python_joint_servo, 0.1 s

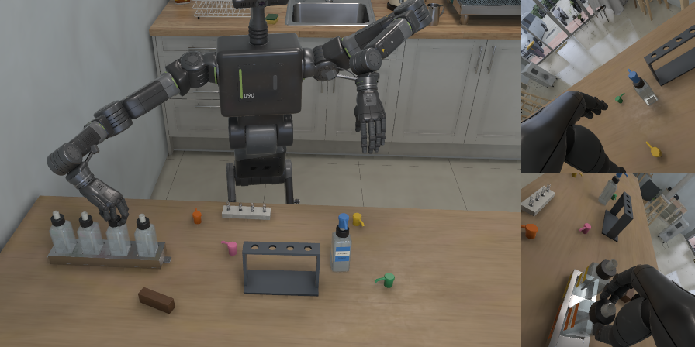R joints 64 55 -43 52 99 -91 -75, 516 -457 1028, 0 0 -100, 39 92 0, 33, tips 15 21 125, 24 68 126, 6 69 126, -10 40 66, -21 39 59. L joints -15 124 27 126 90 -54 58, 407 275 1187, 0 0 -100, -100 0 0, 96, tips 15 12 123, 21 -106 124, 4 -106 125, -13 -107 122, -28 -104 102. Torso joints 374. Base. Camera 1732 -91 2014, -82 4 -57, 6 100 -2
right.servo_j([1.125, 0.953, -0.755, 0.899, 1.726, -1.588, -1.305])
right.gripper.move(0.033)
right.move_thumb(0.015, 0.021, 0.125)
right.move_index(0.024, 0.068, 0.126)
right.move_middle(0.006, 0.069, 0.126)
right.move_ring(-0.010, 0.040, 0.066)
right.move_little(-0.021, 0.039, 0.059)
left.servo_j([-0.270, 2.162, 0.480, 2.190, 1.573, -0.950, 1.017])
left.gripper.move(0.096)
left.move_thumb(0.015, 0.012, 0.123)
left.move_index(0.021, -0.106, 0.124)
left.move_middle(0.004, -0.106, 0.125)
left.move_ring(-0.013, -0.107, 0.122)
left.move_little(-0.028, -0.104, 0.102)
torso.move(0.374)
base.move(0.000, 0.000, 0.000)

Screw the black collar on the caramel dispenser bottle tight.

right.servo_j([1.060, 1.039, -0.767, 1.063, 1.735, -1.425, -1.060])
right.gripper.move(0.016)
right.move_thumb(0.016, 0.036, 0.122)
right.move_index(0.023, 0.064, 0.124)
right.move_middle(0.006, 0.063, 0.123)
right.move_ring(-0.010, 0.040, 0.063)
right.move_little(-0.021, 0.039, 0.057)
left.servo_j([-0.268, 2.162, 0.481, 2.191, 1.575, -0.952, 1.017])
